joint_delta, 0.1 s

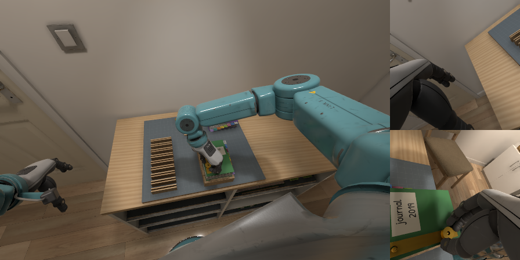R joints 76 32 -99 99 90 -96 -139, 352 -186 126, 11 6 -99, -87 -47 -13, 23, tips 15 28 124, 24 66 125, 7 66 125. L joints 15 32 -14 138 21 -102 33, 400 237 235, 0 0 -100, -100 0 0, 96, tips 15 12 123, 21 -106 124, 4 -106 125. Torso joints 372. Base. Head -23 50. Camera 118 -30 663, 59 -25 -77, -39 -92 0

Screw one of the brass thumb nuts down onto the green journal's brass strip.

R542420406486461454320499t500500500i500500500 L501500501501501499500500 B500500500 E500500
